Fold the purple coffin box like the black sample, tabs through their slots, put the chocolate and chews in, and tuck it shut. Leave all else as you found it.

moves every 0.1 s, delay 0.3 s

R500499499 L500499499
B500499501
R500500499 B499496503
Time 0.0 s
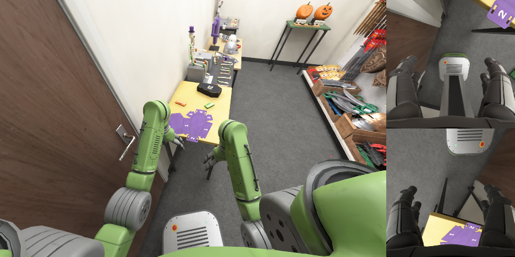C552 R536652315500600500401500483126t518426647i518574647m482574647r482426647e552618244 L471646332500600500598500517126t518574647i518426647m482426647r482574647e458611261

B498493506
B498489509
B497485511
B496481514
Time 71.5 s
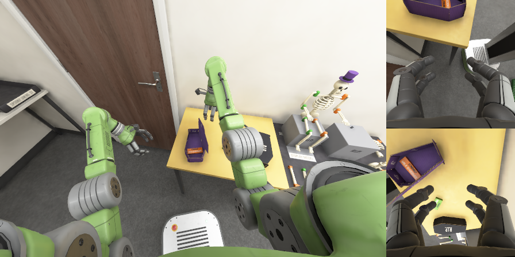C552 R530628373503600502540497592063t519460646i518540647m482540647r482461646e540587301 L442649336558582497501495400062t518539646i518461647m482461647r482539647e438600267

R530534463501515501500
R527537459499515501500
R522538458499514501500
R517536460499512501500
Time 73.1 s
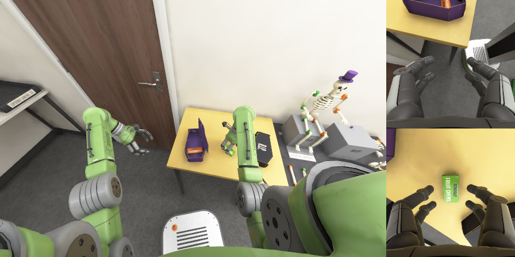C552 R556662343500600500577500564064t519460646i518540647m482540647r482461646e552614268 L442649336558582497501495400062t518539646i518461647m482461647r482539647e438601268

R500511499
hold
hold
hold
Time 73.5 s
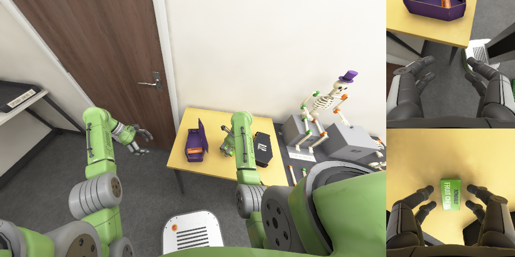C552 R556670343500600500577500564064t519460646i518540647m482540647r482461646e552618267 L442649336558582497501495400062t518539646i518461647m482461647r482539647e438601268

Rt500506500i500494500m500494500r500506500
Rt500511500i500489500m500489500r500511500
Rt500512500i500488500m500488500r500512500
Rt500512500i500488500m500488500r500512500
R500500499t500502500i500495499m500496499r500504499
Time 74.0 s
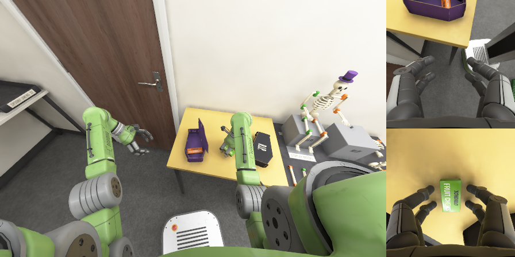C552 R556670343500600500577500564054t519466646i518535647m482535647r482465647e552618267 L442649336558582497501495400062t518539646i518461647m482461647r482539647e438601268

Rt500505499i500491498m500491498r500509498
Rt500508497i500486496m500487496r500513496
Rt500509497
hold
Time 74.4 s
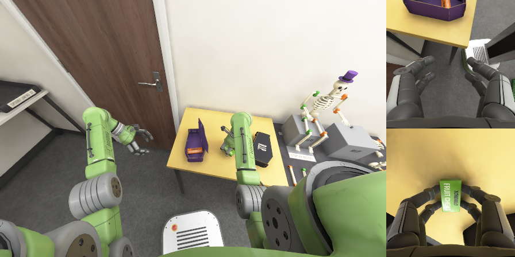C552 R556670343500600500577500564038t519473647i518527647m482527647r482473646e552619267 L442649336558582497501495400062t518539646i518461647m482461647r482539647e438601268

hold
R501492499
R500483499
R500472499
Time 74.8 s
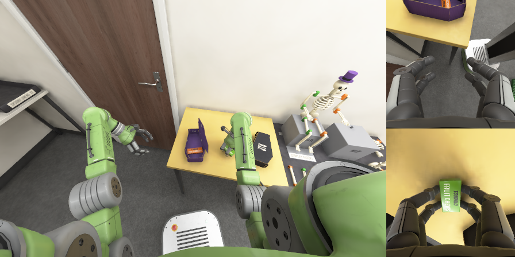C552 R556670343500600500577500564035t519474646i518526647m482526646r482474646e552619267 L442649336558582497501495400062t518539646i518461647m482461647r482539647e438601268

R499464502500499500500
R496461517500496500500
R492460534500493500500
R486460542500491500500
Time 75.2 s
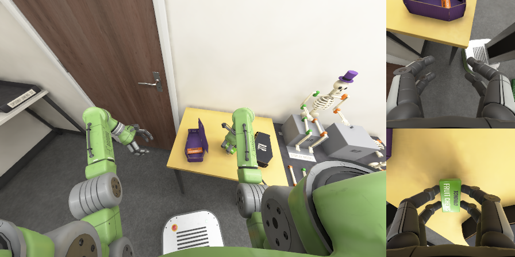C552 R556661343500600500576500564035t519474646i518526647m482526646r482474646e552615267 L442649336558582497501495400062t518539646i518461647m482461647r482539647e438601268

R481461540500490500500
R474461536500490500500
R469462531501489500500
R462464526501487500500
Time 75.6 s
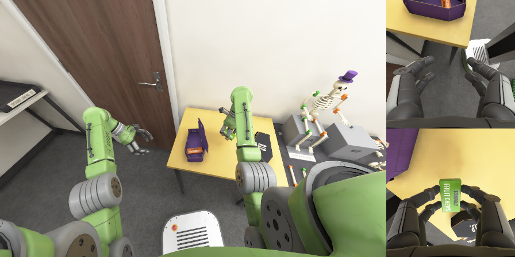C552 R551645358500600500569500573035t519474646i518526647m482526646r482474646e551605281 L442649336558582497501495400062t518539646i518461647m482461647r482539647e438601268

R456468521501486500500
R451473514501486501500
R447479507501485501500
R444487497501484501500
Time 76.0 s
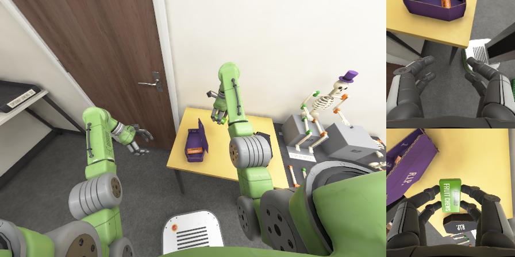C552 R536629371501600499555500584035t519474646i518526647m482526646r482474646e546591296 L442649336557582497501496400062t518539646i518461647m482461647r482539647e438601267

R444496488501483500500
R450508478501483500500
R457518470500483501500
R471529463500483501500
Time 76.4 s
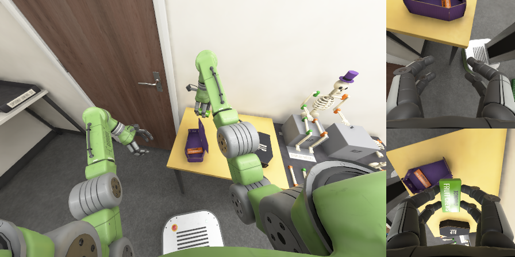C552 R509622371501600500530500595035t519474646i518526647m482526646r482474646e533583301 L442649336558582497501495400062t518539646i518461647m482461647r482539647e438601267

R484537461500483501500
R499542461500485500500
R510544463499487500500
R520544466499489501500
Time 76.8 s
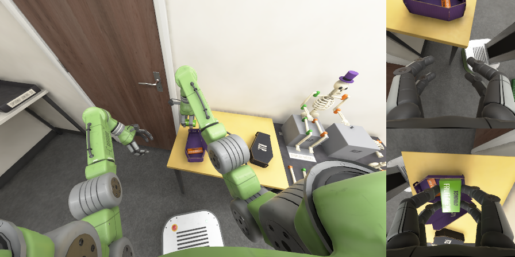C552 R496632359501600501508499600035t519474646i518526647m482526646r482474646e530589294 L442649336558582497501495400062t518539646i518461647m482461647r482539647e438601267

R524541470499491500500
R516525481499494500500
R506508493
hold
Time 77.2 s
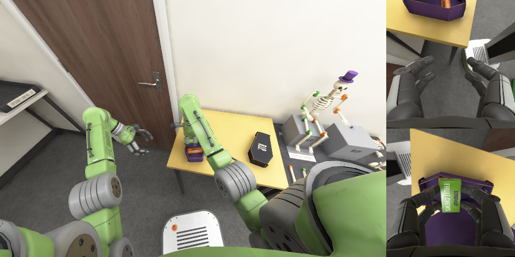C552 R501651344500600501489499599035t519474646i518526647m482526646r482474646e535605279 L442649336558582497501495400062t518539646i518461647m482461647r482539647e438601267

R500500500
R500501500
R503509499
R505517499
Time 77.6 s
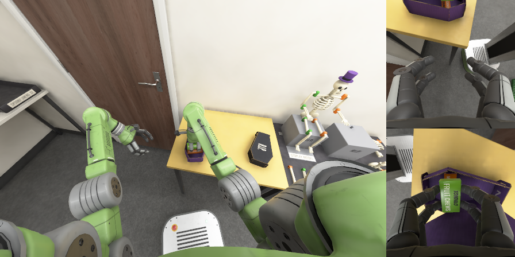C552 R504655341500600500486500599035t519474646i518526647m482526646r482474646e539609274 L442649336558582497501495400062t518539646i518461647m482461647r482539647e438601267

R504520499
R502519499
R501515499
R501511499t500506499i500491498m500491498r500509498
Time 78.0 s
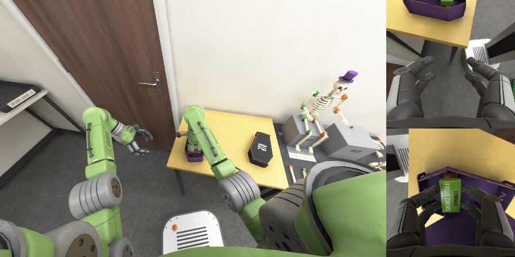C552 R505660341500600500486500599035t519474646i518526647m482526646r482474646e539611274 L442649336558582497501496400062t518539646i518461647m482461647r482539647e438601268

R500505499t500502499i500497499m500497499r500503499
Rt500499500i500501500m500501500r500499500
Rt500499500i500501500m500501500r500499500
Rt500498500i500502500m500502500r500498500
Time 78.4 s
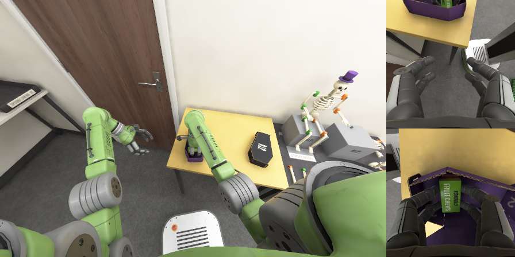C552 R505666341500600500486500599036t519474646i518526647m482526646r482474646e540615273 L442649336558582497501495400062t518539646i518461647m482461647r482539647e438601267

Rt500498500i500502500m500502500r500498500
Rt500495500i500506500m500505500r500495500
Rm500505500
Rr500496500e500510501
Rt500498500
R501500499
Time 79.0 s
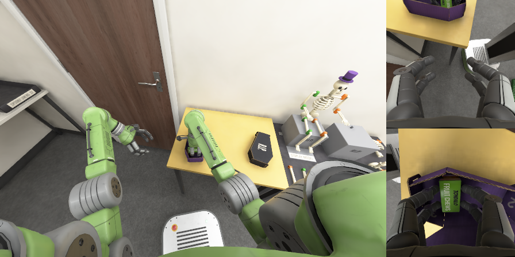C552 R505666341500600500486500599043t519470646i518530647m482529646r482471646e539615273 L442649336558582497501495400062t518539646i518461647m482461647r482539647e438601267

hold
hold
R501492499e499500502 L485487509505500502500m500501500e493501506
R500483499 L469474518510500504500t500496500i500506499m500506499r500494499e487496511
R498474499 L463469521512501505500t500498500i500502500m500502500r500498500e484492513
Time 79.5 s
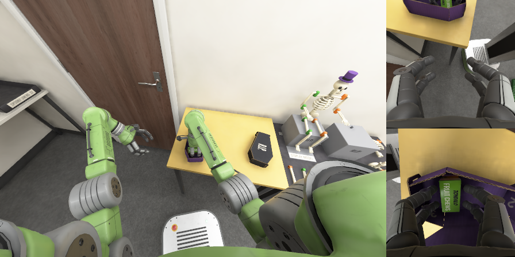C552 R505666341500600500486500599051t519467646i518533647m482533646r482467646e539616273 L442649336558582497501495400062t518539646i518461647m482461647r482539647e438601267

R492469499500501501500t500497500i500503500m500504500r500496500 L463469522513501505500t500493500i500507500m500506500r500493500
R474472498501505507500t500496500i500504500 L464470521512500505500t500495500
R455476496502509513500i500503500 L464469521512500505500t500493500i500507500m500507500r500493500
R445480495502510516500t500494500i500506500m500506500r500494500 L464469521513500505500t500491500i500510500m500510500r500490500
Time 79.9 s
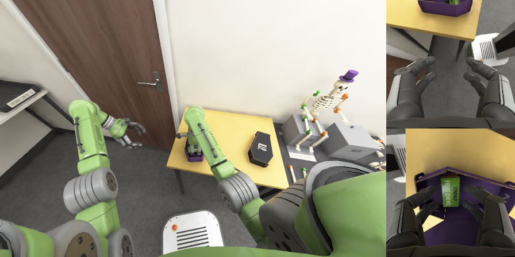C552 R504659341500600500486500599051t519467646i518533647m482533646r482467646e539613273 L431640343554584506501507400056t518536646i518464646m482465646r482536646e433599271

R442483496502511517500t500497500i500503500m500503500r500497500 L464470521513500505500t500496500i500505500m500505500r500495500
R441487496503511518500t500493500i500508500m500508500r500492500 L464470521512500505500t500496500i500505500m500505500r500495500
R441491495503511519500t500498500i500503500m500503500r500497500 L467471520512500505500t500499500i500502500
R441496495503511519500t500493500i500507500m500507500r500493500 L480481512508500504500t500494499i500508498m500508498r500492498
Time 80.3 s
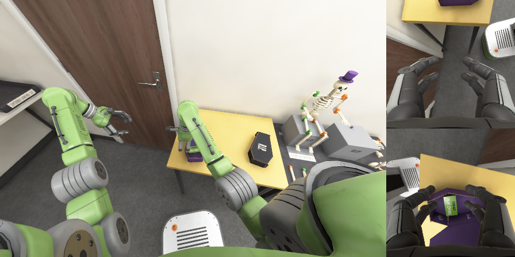C552 R487649340484599503497496600059t519462646i518537647m482537646r482463646e536608274 L415628353548585521499525403041t518529646i518471646m482471647r482529647e425595277

R441500495503512519500t500498500i500502500m500502500r500498500 Lt500497500i500502500m500502500r500498500
R440503495503512519500t500493500i500507500m500507500r500493500 Lt500496499i500507498m500507498r500493498
R441507496503512519500t500498500i500502500m500502500r500498500 L502500499t500501501i500498501m500499501r500501501
R441512496503511519500t500493500i500507500m500507500r500493500 Lt500501501i500498501
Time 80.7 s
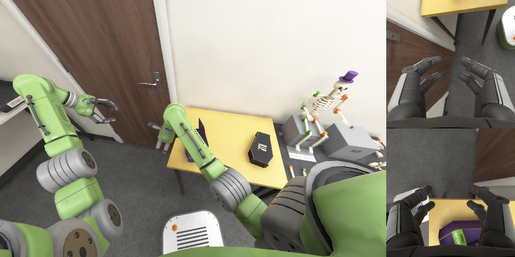C552 R461645338461591511515495599071t519457646i518543647m482543646r482457646e532611274 L401617361543584534496539408031t518524646i518477646m482477646r482523646e418590281

R445514496504510518500t500490500i500511500m500511500r500489500
R467509497503507512500t500487500i500514500m500514500r500486500
R490503498 Lm500499500r500501500
hold
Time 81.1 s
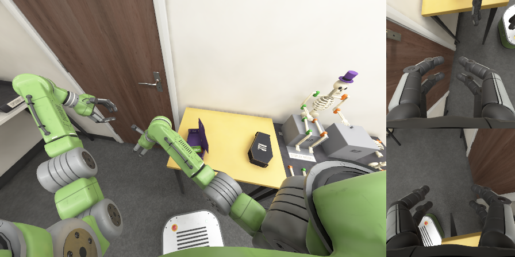C552 R433648337441578522533498594081t519451646i518548647m482548646r482452646e526616272 L401617361542584534496539408028t518522646i518479646m482479646r482521646e418591281

Rr500498500
hold
L501499499
hold
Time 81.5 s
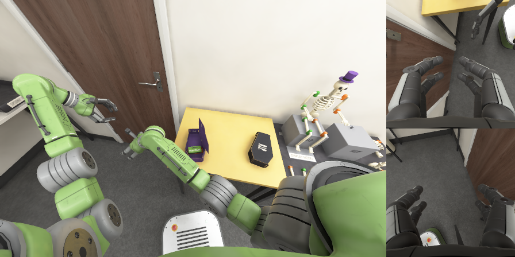C552 R425650336435571527539500592107t519439646i518561647m482561647r482439646e525619271 L401617361542584534496539408029t518523647i518478647m482478646r482522647e418591281

R501500500
hold
hold
hold
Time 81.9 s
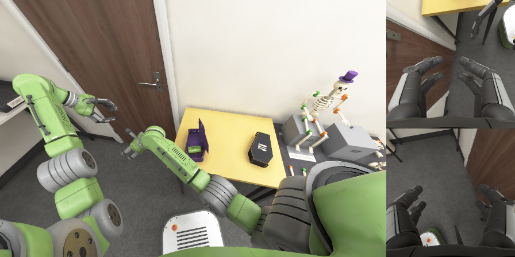C552 R425650336435571528539500592108t519438646i518562647m482562647r482438646e525619271 L401617361542584534496539408029t518523647i518478647m482478646r482522646e418591281

B499501498
B498504492
L501498498 B496507483
B494511474
B491515466
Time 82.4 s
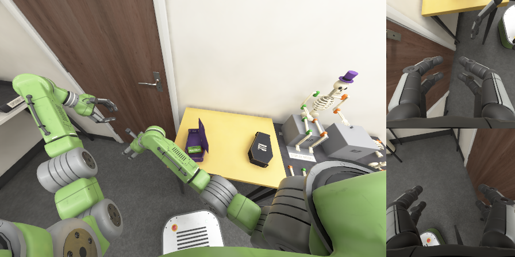C552 R425650336435571528539500592108t519438646i518562647m482562647r482438646e525619271 L401617361542584534496539408029t518523647i518478647m482478646r482522646e418591281

B489519458
B488523451
B487526444
B486528438
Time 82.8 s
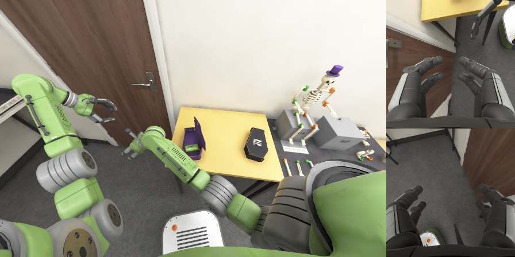C552 R424650336435571528539500592108t519438646i518562647m482562647r482438646e525619271 L401617361542584534496539408029t518523647i518478647m482478646r482522646e418591280

B484530432
B483533427
B483535423
B482536421
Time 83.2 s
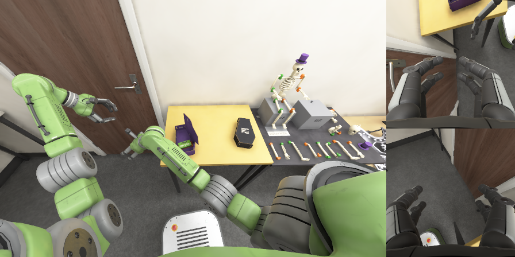C552 R425650336435571528539500592108t519438646i518562647m482562647r482438646e525619271 L401617361542584534496539408029t518523647i518478647m482478646r482522646e418591281

B482537419
B482537419
B482537419
B481537419
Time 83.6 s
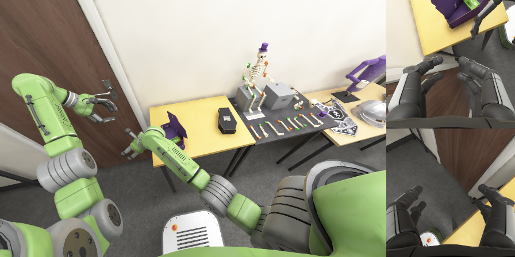C552 R424650336435571528539500592108t519438646i518562647m482562647r482438646e525619271 L401617361542584534496539408029t518523647i518478647m482478646r482522646e418591281

B482536421
B483534425
B484533428
B484531433
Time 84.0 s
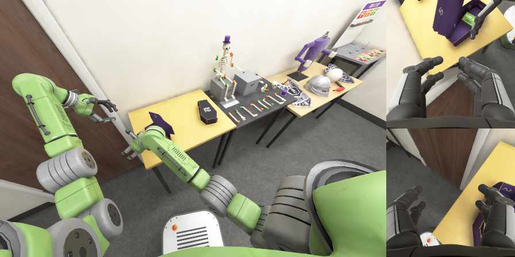C552 R425650336435571528539500592108t519438646i518562647m482562647r482438646e525619271 L401617361542584534496539408029t518523647i518478647m482478646r482522646e418591281

B486528439
B487524445
B489521452
B490518460
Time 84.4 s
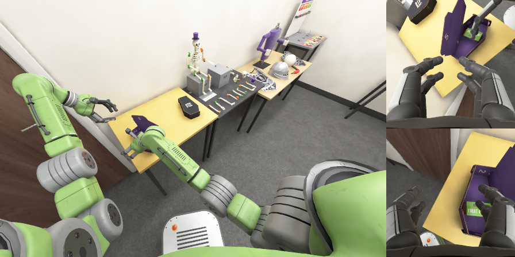C552 R425650336435571528539500592108t519438646i518562647m482562647r482438646e525619272 L401617361542584534496539408029t518523647i518478647m482478646r482522646e418591281

B492514468
B494510476
B496507485
B498503493
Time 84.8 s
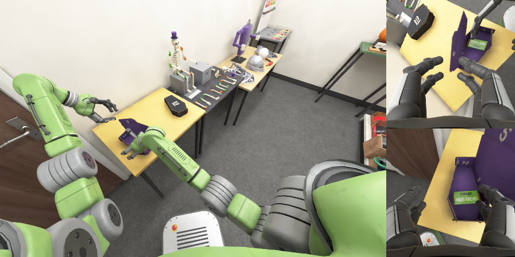C552 R425650336435571528539500592108t519438646i518562647m482562647r482438646e525619272 L401617361542584534496539408029t518523647i518478647m482478646r482522646e418591281

hold
hold
hold
hold
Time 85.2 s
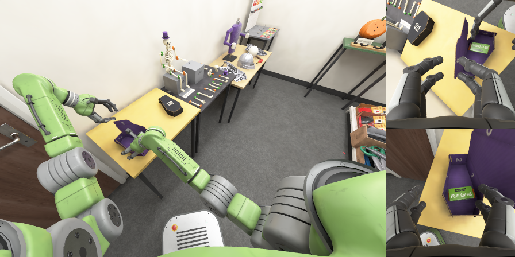C552 R425650336435571528539500592108t519438646i518562647m482562647r482438646e525619272 L401617361542584534496539408029t518523647i518478647m482478646r482522646e419591281

hold
R523493490 L500519496
R545490483 L500535495500499500500
R551497486 L502526496
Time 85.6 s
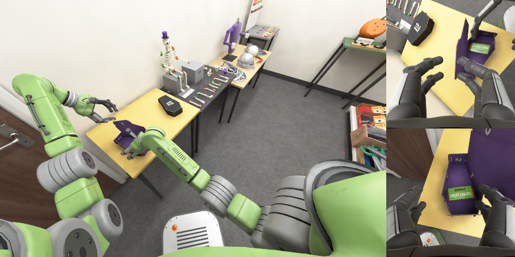C552 R425650336435571528539500592108t519438646i518562647m482562647r482438646e525619271 L401617361542584534496539408029t518523647i518478647m482478646r482522646e418591281

R544509495 L503507498
R520526510 L502501499
R495535522
R489525517
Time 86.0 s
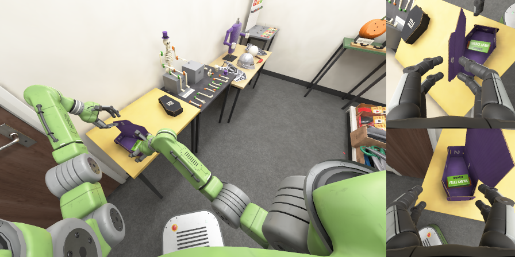C552 R441649332435571528539499592108t519438646i518562647m482562647r482438646e539622262 L401627360542584535497539408029t518523647i518478647m482478646r482522646e419598279

R496509506500500500500
hold
hold
hold
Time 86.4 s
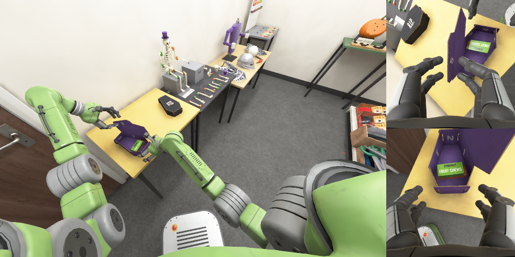C552 R441660338435571527539500592108t519438646i518562647m482562647r482438646e536624266 L401627360542584534497539408029t518523647i518478647m482478646r482522646e419598279

hold
R495504502r500501500 L502504502t500499500
R490508504i500499500m500499500 L505508503i500501500m500501500r500499500
R489508505t499501500 L506509503
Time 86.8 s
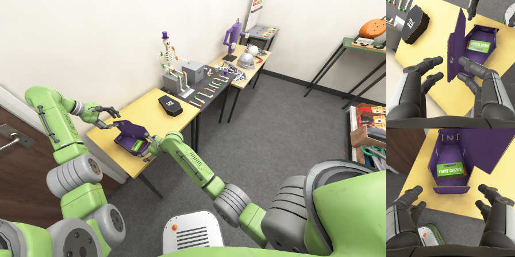C552 R441660338435571527538500592108t519438646i518562647m482562647r482438646e536624266 L401627360542584535497539408029t518523647i518478647m482478646r482522646e419598280

R490508504i500501500r500501500 L506508503t500499500m500501500
R489508504i500500499 L507508503
R490508503 L507507502
R494504502i500499500 L504504501500501500500
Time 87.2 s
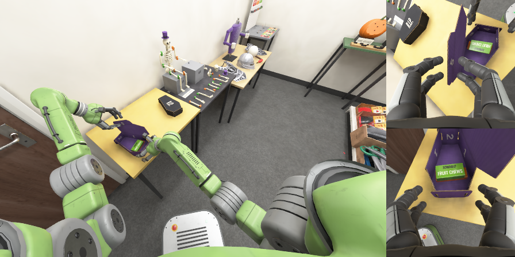C552 R438663339435571527538500592107t519438646i518561647m482561647r482438646e534625268 L402630361542584534497539408028t518522647i518478646m482478646r482522646e420600280

L502501500
hold
Rt500503500i500497500m500497500r500503500 Lt500497500i500502500m500502500r500498500
Rt500502501i500496501m500496501r500504501 Lt500498499
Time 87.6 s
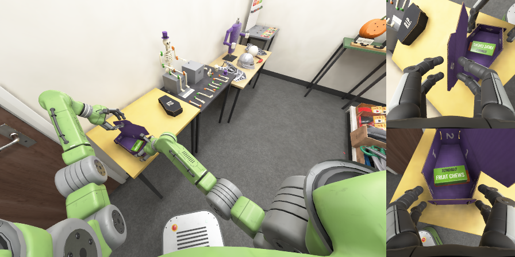C552 R434666341435571527538500592106t518439646i518561646m482561647r482439646e530625270 L404633362542584534496539408026t518521647i518478646m482479646r482522646e421601280

Rt500507501i500490501m500490501r500510501 L501499499t500494498i500508498m500508498r500492498
Rt500501500i500499500m500499500r500501500 Lt500498500i500503500m500503500r500497500
Rt500503500i500494500m500494500r500506500 Lt500497500i500505499m500504499r500495499
Rt500508500i500488500m500488500r500513500 Lt500501501i500499501m500499501r500501501
Lt500498499i500504499m500504499r500496499
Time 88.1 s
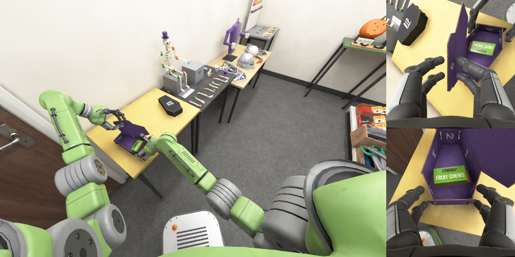C552 R434666341435571527539500592099t518442647i518557647m482557647r482443647e530625270 L404633363542584534496539408021t518518646i518481646m482481646r482519646e421601280

Rt500511500i500485500m500485500r500515500 Lt500499501i500500501m500500501r500500501
Ri500486500m500489500r500513500 Lt500499500i500501500m500501500r500499500
Rt500512499i500481498m500488498r500516498 Lt500496499i500506498m500506498r500493498
Ri500481498 Lt500490496i500514495m500514495r500486495
